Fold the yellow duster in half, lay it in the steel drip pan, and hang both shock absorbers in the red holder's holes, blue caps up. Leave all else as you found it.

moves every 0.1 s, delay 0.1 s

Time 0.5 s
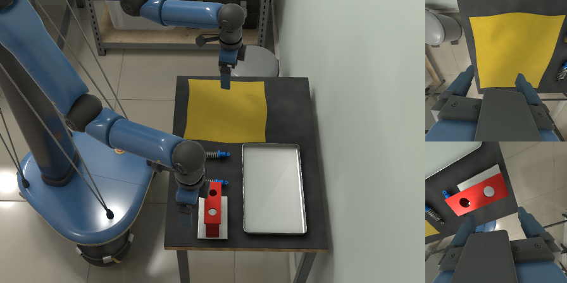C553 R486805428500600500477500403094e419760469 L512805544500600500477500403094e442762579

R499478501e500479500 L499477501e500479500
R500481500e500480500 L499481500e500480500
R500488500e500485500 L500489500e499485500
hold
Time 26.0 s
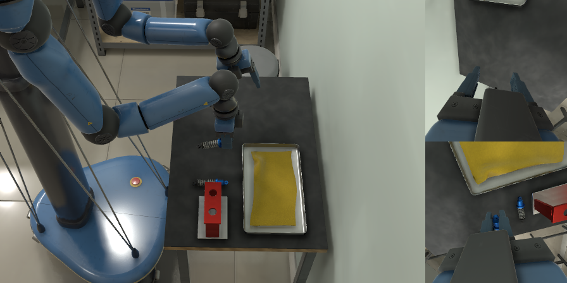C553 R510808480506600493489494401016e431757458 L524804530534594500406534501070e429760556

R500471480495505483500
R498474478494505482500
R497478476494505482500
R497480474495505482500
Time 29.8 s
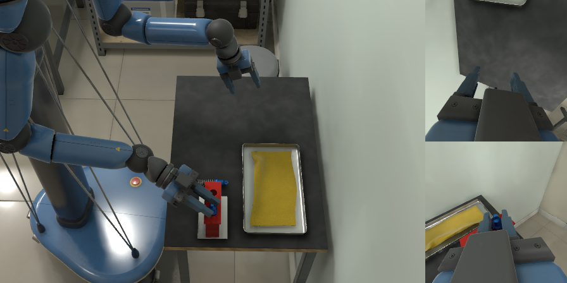C553 R501803425583530453451500413026e379754450 L524804530534594500406534501070e429760556

hold
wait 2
R493493504500500501500
R488486507500500503500
R489485508501499508500
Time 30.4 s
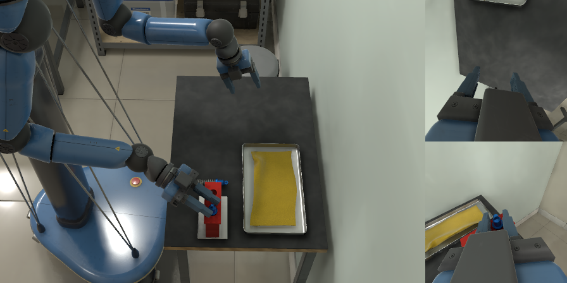C553 R501802425583530453451500413029e377754449 L524804530534594500406534501070e429760556

R493487509502498514500
R498490511502497517500
R501493514502496517507
R503496516502497517500
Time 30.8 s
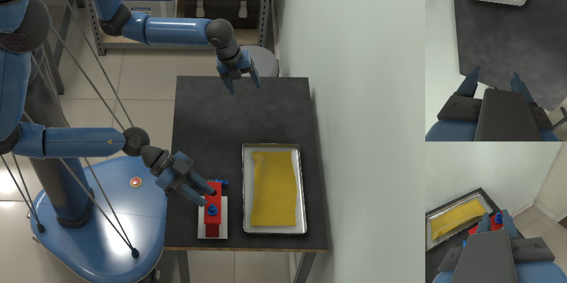C553 R497796429577547456454493412029e374753447 L524804530534594500406534501070e429760556

R504500518502497518500
R506503519502497518500
R507505520503497517500
R509507520503497517500
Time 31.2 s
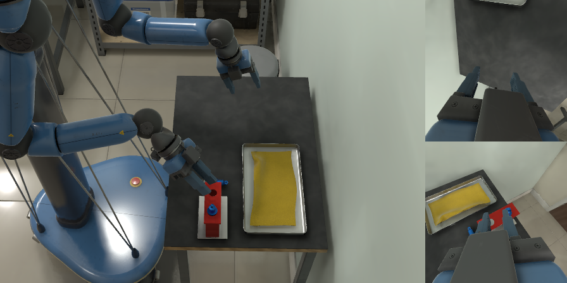C553 R498795436566565461460486409029e382756446 L524804530534594500406534501070e429760556

R509509520502497518500
R509511520502497518500
R510513520502497517500
R510515519502498517500
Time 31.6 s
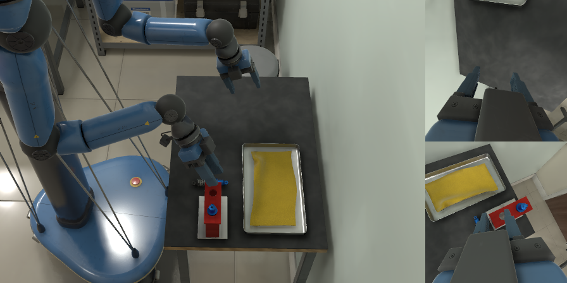C553 R503799446545583467471479407036e398759448 L524804530534594500406534501070e429760556

R509516519503498517500
R508516518503497517500
R507517515502497518500
R506518513502497518500
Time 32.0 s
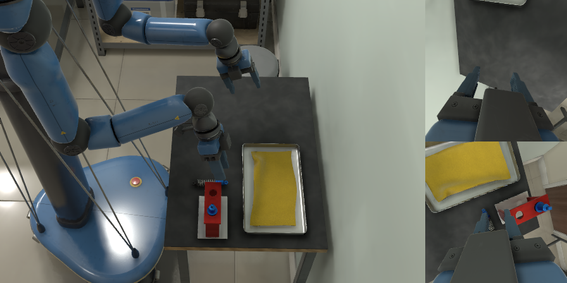C553 R507807455523593471481475405036e416760452 L524804530534594500406534501070e429760556

R504518511503497517500
R501518508503497516500
R499517505502498515500
R499513502502498512500
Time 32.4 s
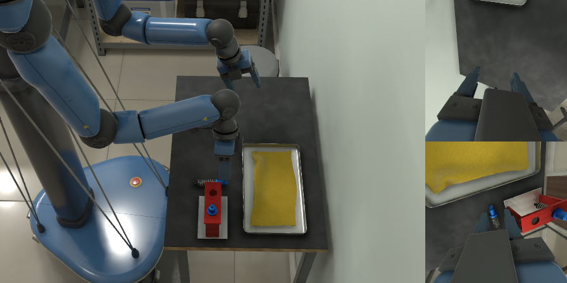C553 R508815460499597475492475404036e431757456 L524804530534594500406534501070e429760556

R499508501501499509500
R499504500501499505500
hold
hold
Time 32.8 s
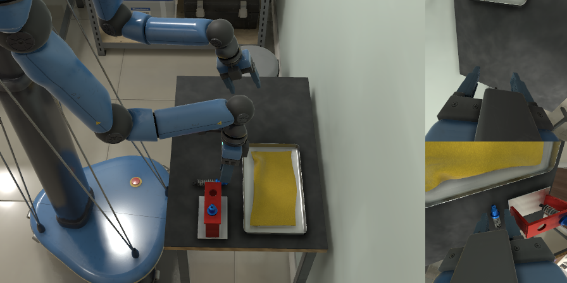C553 R508819460485596476498476403036e439755457 L524804530534594500406534501070e429760556

hold
R499510499
R498520498499499499500
R498521498
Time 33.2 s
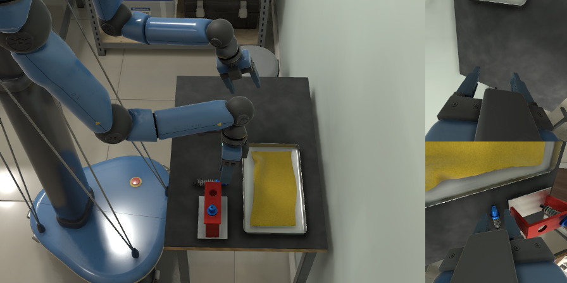C553 R508820460485596477498476403036e439755457 L524804530534594500406534501070e429760556

R499517498
R500510499
hold
hold
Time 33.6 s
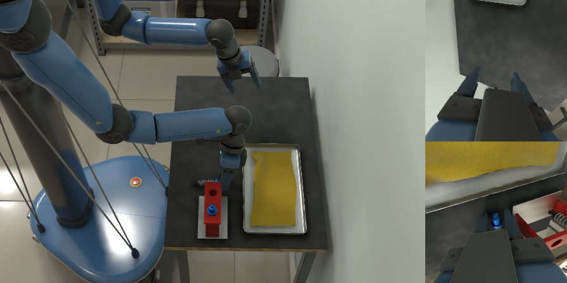C553 R507829459486596476499475403036e439755457 L524804530534594500406534501070e429760556

R499499500500500500464
hold
R500500500
hold
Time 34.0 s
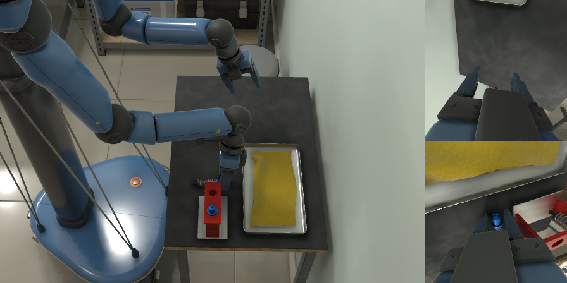C553 R507829459486596476499475403031e439755457 L524804530534594500406534501070e429760556

hold
hold
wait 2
R501489500500500496500
R501478499500500492500
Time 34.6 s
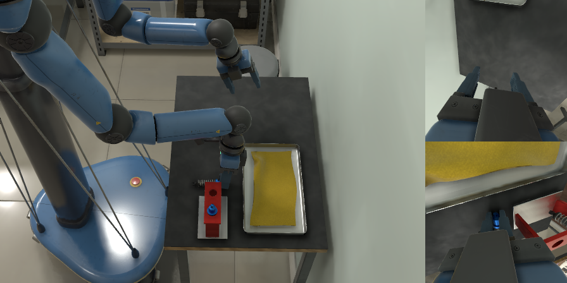C553 R507829459486596476499475403017e439755457 L524804530534594500406534501070e429760556

R501469499499501488500
R502461498499501485500
R502459497499501483500
R501462496499502482500
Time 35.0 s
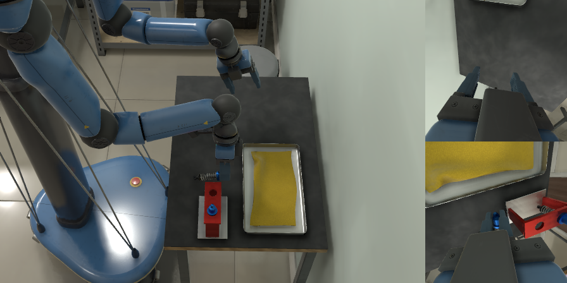C553 R508818459500597475494475403017e428758455 L524804530534594500406534501070e429760556

R501466495498502482500
R500469494498501482500
R500472493498501482500
R499475492499501482500
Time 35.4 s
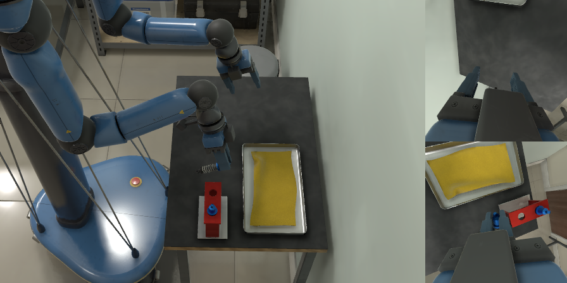C553 R509800457529592473485477404017e415760452 L524804530534594500406534501070e429760556

R498478492499501481500
R497480491498501481500
R497483491498501482500
R497486490499501482500
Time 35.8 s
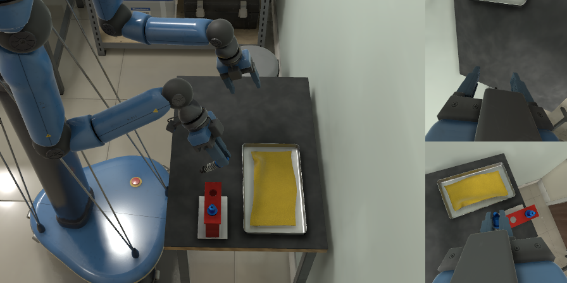C553 R508790453553580471477480405017e401760448 L524804530534594500406534501070e429760556

R496489490499501482500
R495490489499501482500
R495492488499502482500
R494494488499502482500
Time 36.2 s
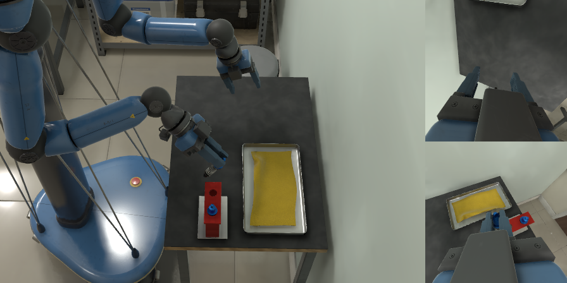C553 R506784449572562469471486405017e388757444 L524804530534594500406534501070e429760556

R493496488498501482500
R493497488498501482500
R493498489499501482500
R493499490499501483500
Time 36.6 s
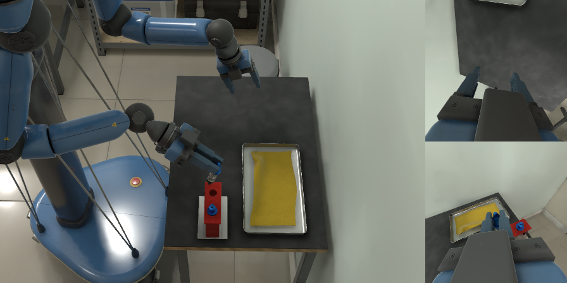C553 R504782444584542466466492406017e376753441 L524804530534594500406534501070e429760556

R494500492499501487500
R496500494500501491500
hold
R500500499500500499500
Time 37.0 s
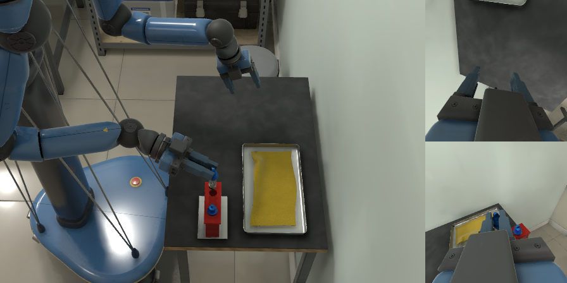C553 R501782440591521465464500407017e372751441 L524804530534594500406534501070e429760556

hold
hold
R500508500
R500517500499501499500
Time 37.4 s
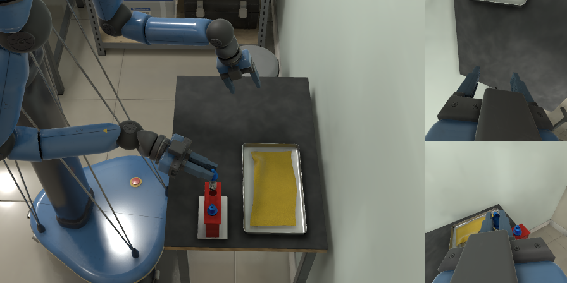C553 R501782439591520465464500407017e372751441 L524804530534594500406534501070e429760556

R500522500
R499524500
R500527500
R500530500
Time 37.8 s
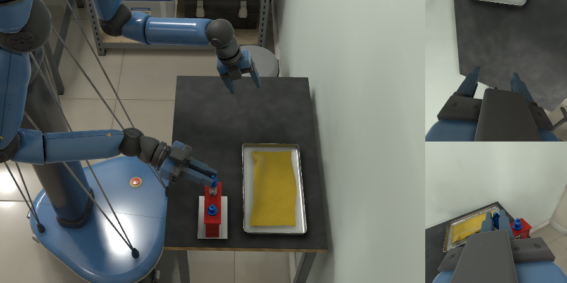C553 R501791439591519464463500407017e374752442 L524804530534594500406534501070e429760556

R499524500
R500515500
R500508500501500501500
hold
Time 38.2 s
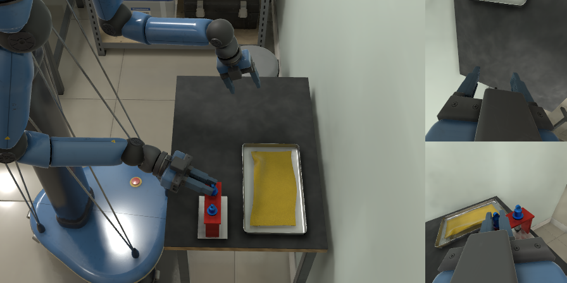C553 R501801439591519464463500407017e378754443 L524804530534594500406534501070e429760556

hold
R499500500500500500512
R500501500
R500501500
hold
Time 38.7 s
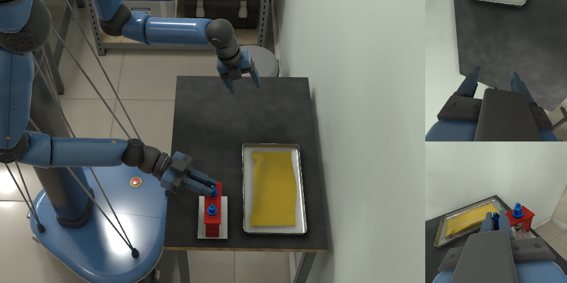C553 R501802439591519464463500407017e378754443 L524804530534594500406534501070e429760556

hold
hold
hold
R493492503
R485483506500500500540
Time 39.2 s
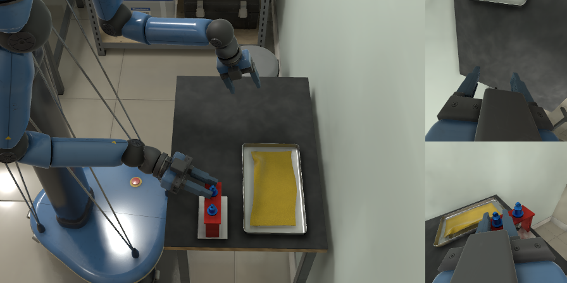C553 R501803439591520464463500407029e378754443 L524804530534594500406534501070e429760556

R480474507500500500540
R479465508500500500540
R480461508500500500536
R482463507
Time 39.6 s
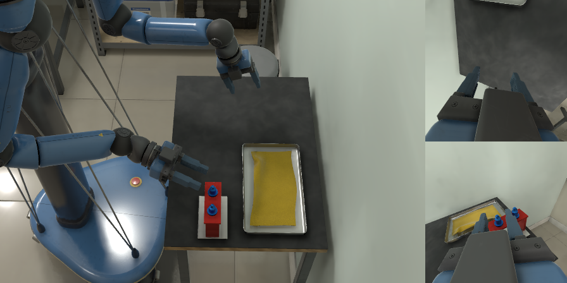C553 R493791442591520464463500407048e371750434 L524804530534594500406534501070e429760556

R485471506
R490480504
R495489502
hold
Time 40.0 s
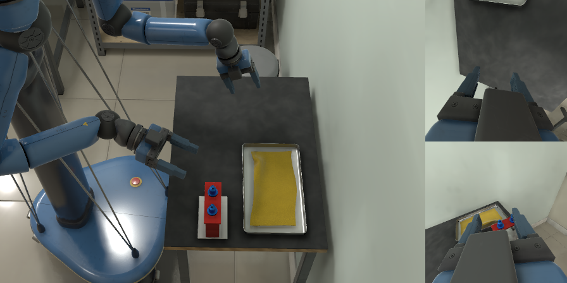C553 R486779445591520464463500407070e368745423 L524804530534594500406534501070e429760556

hold
hold
hold
hold
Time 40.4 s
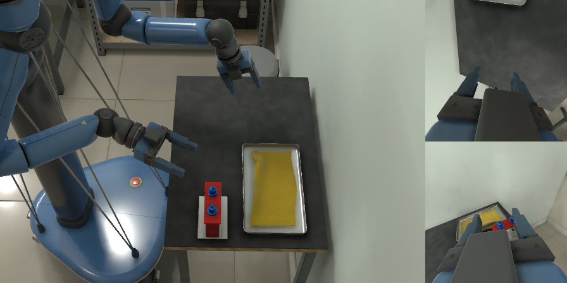C553 R486778445591520464463500407070e369745422 L524804530534594500406534501070e429760556

hold
hold
hold
hold
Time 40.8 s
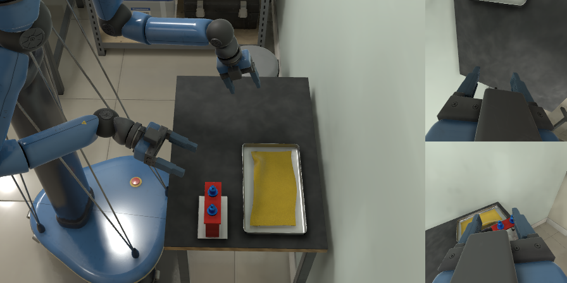C553 R486778445591520464463500407070e369745422 L524804530534594500406534501070e429760556

done
